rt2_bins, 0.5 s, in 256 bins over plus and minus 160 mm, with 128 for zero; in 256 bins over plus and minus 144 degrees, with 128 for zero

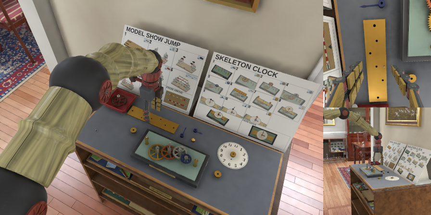R 780 93 64, -1 -1 -100, -100 2 1, 67. Base. Camera 200 -225 895, 58 27 -77, 44 -90 1

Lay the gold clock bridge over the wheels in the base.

0 128 128 120 128 128 128 125 128 128 128
